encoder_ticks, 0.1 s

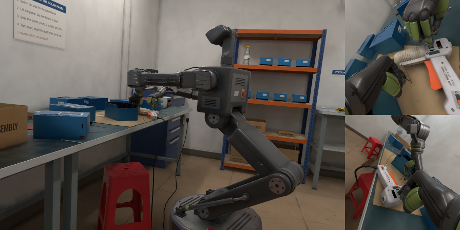R joints 70 22 -58 56 114 -75 -70, 573 -44 776, -2 35 -94, -4 94 35, 0, tips 21 44 80, 17 46 124, 6 43 75, -10 40 66, -22 39 60. L joints 87 31 -92 87 66 -55 37, 594 80 758, 1 0 -100, -90 43 -1, 0, tips 21 -44 80, 17 -48 125, 6 -44 74, -10 -40 66, -23 -39 60. Torso joints 228. Base. Camera -626 1286 965, 60 -79 -12, -79 -61 7
2842,2298,1386,2681,3347,1196,1253,0,21,44,80,17,46,124,6,43,75,-10,40,66,-22,39,60,3039,2406,1004,3033,2798,1422,2472,0,21,-44,80,17,-48,125,6,-44,74,-10,-40,66,-23,-39,60,228,0,0,2048

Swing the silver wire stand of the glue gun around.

2841,2294,1384,2673,3345,1196,1249,0,21,44,81,16,50,125,6,43,75,-10,39,67,-22,39,60,3037,2402,1004,3039,2791,1418,2483,0,22,-44,81,17,-48,125,6,-43,74,-10,-40,66,-22,-39,60,228,0,0,2048
